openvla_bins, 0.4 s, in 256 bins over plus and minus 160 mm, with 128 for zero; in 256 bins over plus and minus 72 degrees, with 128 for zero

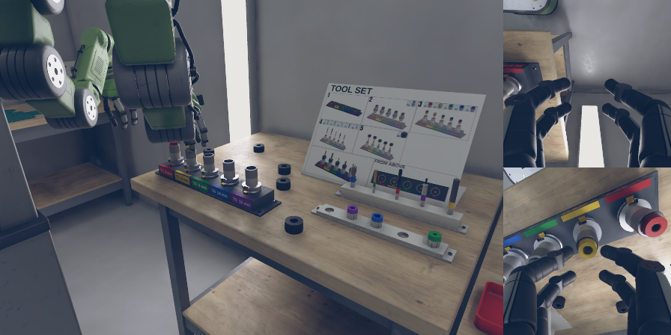R -170 -77 1001, 16 89 43, -48 -32 82, 32, tips 19 -24 147, 18 25 147, -18 23 147, -18 -23 146. L -429 -153 1114, 13 87 47, -74 -23 63, 42, tips 18 29 146, 18 -29 146, -18 -29 147, -18 29 147. Base. Camera 425, -4 -92 -38

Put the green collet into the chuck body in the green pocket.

164 118 96 128 120 125 60 128 128 128 128 127 128 128 127 128 128 129 128 128 128 128 128 128 128 86 128 128 128 128 128 128 128 128 128 128 128 128 128 128 128
